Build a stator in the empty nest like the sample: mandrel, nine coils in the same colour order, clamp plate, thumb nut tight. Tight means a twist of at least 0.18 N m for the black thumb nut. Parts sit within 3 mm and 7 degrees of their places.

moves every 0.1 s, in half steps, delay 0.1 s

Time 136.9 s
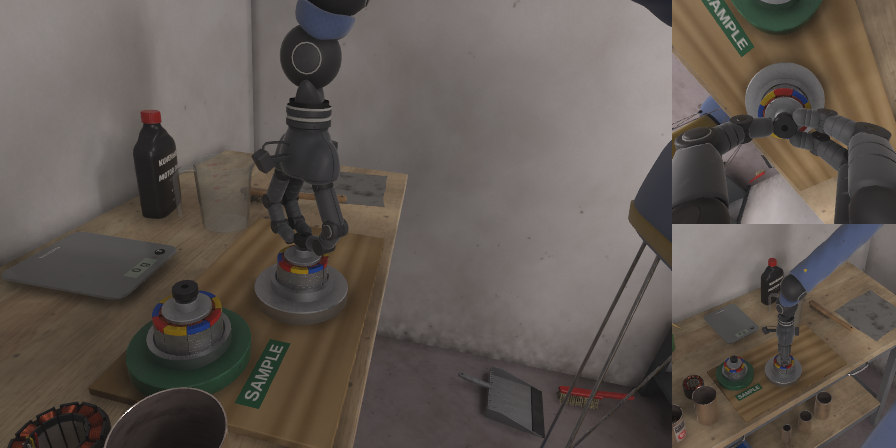C526 R492575389500600499442500581019t500477658i515519659m485518660e538418462

R500498496500600500500
R501498497500600500500e490536526
R501496497500600500500
R501498497502600499500
R499498498502600499500e492536521
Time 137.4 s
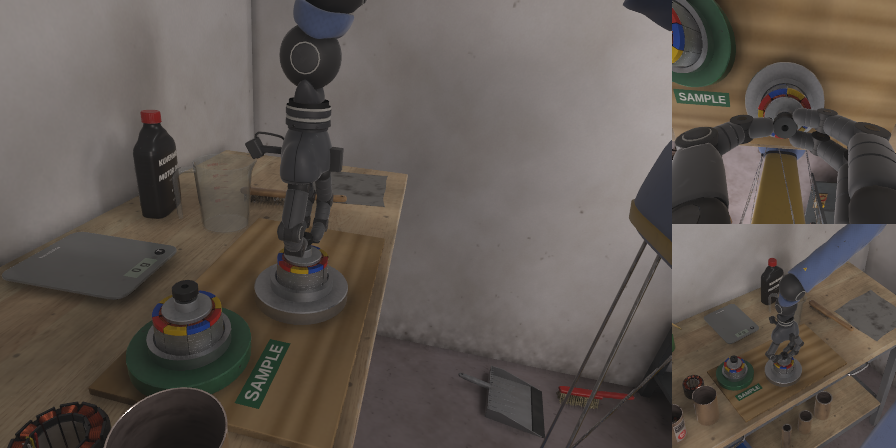C526 R492575389500600500529501596019t500477658i515519660m485518660e536427469

R499498498502600499500
R500496500501600502500
R502498499501600502500e494536520
R502498499500600500500
R502498499502600499500
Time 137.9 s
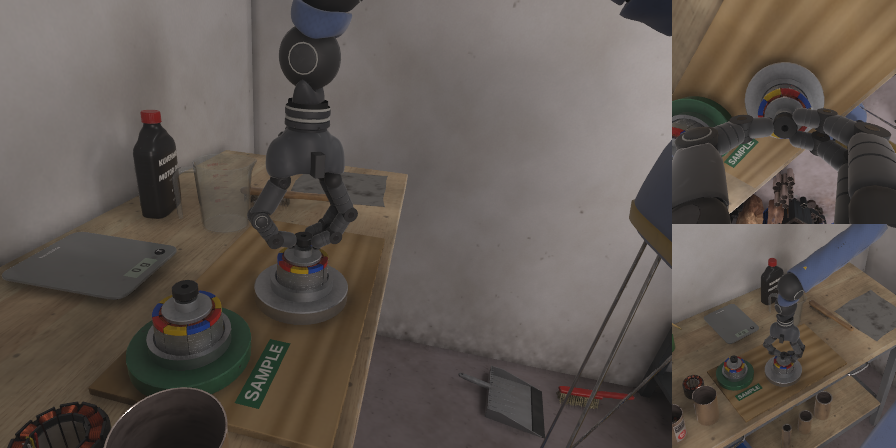C526 R492575389499600500594500535019t500477658i515519660m485518660e534436475

R502498499502598499500e495534518
R502498499500594500500
R502498499500590500500e500514509
R504496498500592500500e500508504
R504496498500596500500
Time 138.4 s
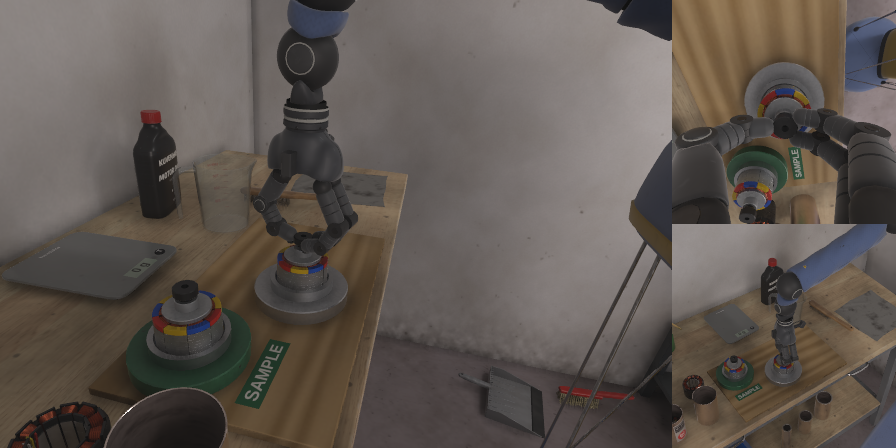C526 R491575389500600500586500450019t500478658i515519660m485518660e533444479

R504498498500600500500e497534517
R504498498500600500500
R504496498502600499500e497530512
R505498498502600499500
R505498498500600500500e499528512
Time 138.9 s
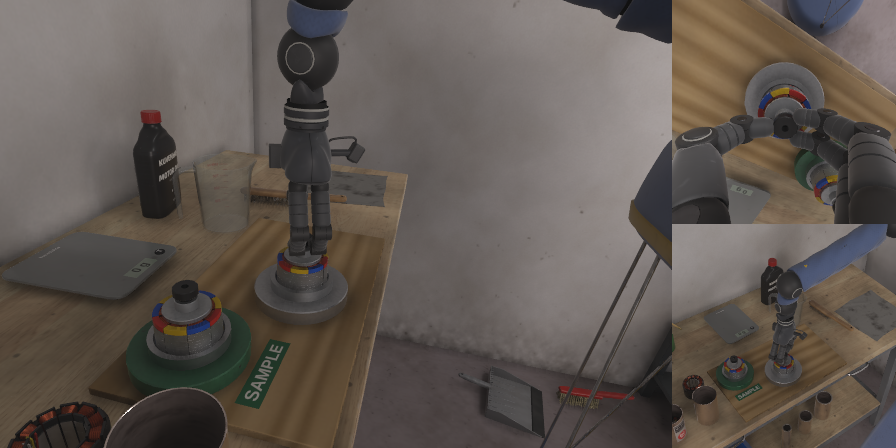C526 R492575389500600500514500401019t500478658i515519660m485518660e533450482

R505496496500600500500
R505498496500600500500
R505498496500600500500
R505498496500600500500e498530510
R503498497500596500500e500504500
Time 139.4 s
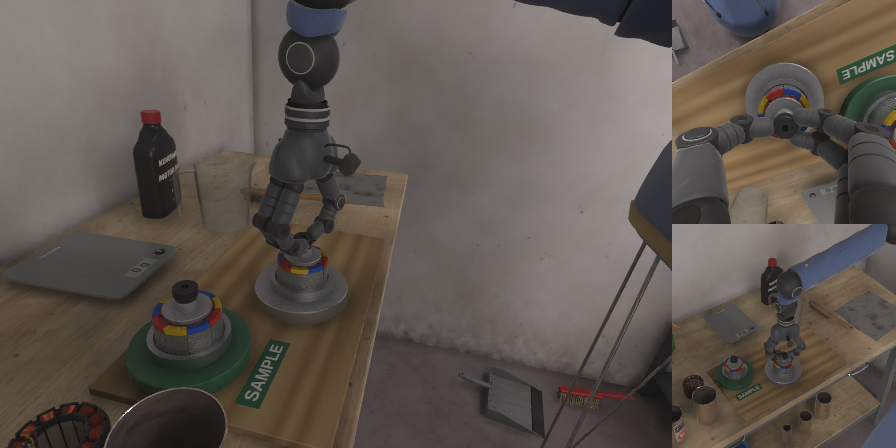C526 R492575389501600499429500429019t500478658i515519660m485518660e533458485

R502498495503588501500e501466488
R502496495503572501500e501468488
R502496495500540500500
hold
hold
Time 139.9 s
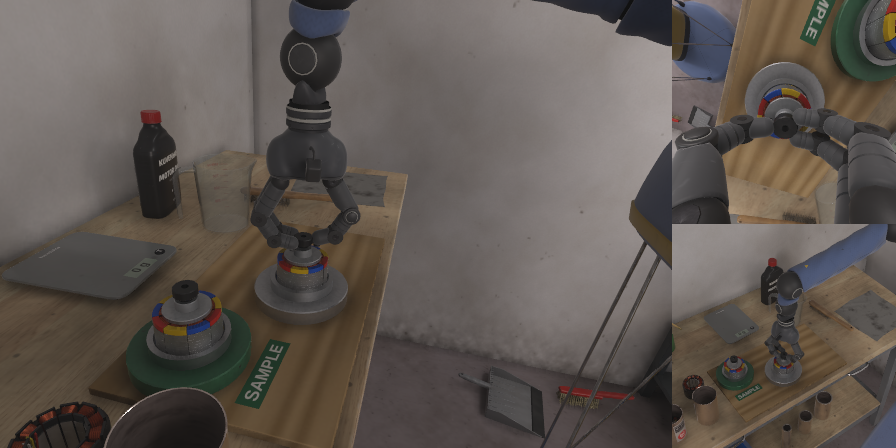C526 R492575389500600500400500490019t500478658i515519660m485518660e533455484

R503498497500500500500
hold
Rt500504498i500497499m500496499
Rt500501500i500499500m500499500
R503496497500498500500t500499500i500501500m500501500
R503498497500492500500t500498500i500502500m500502500
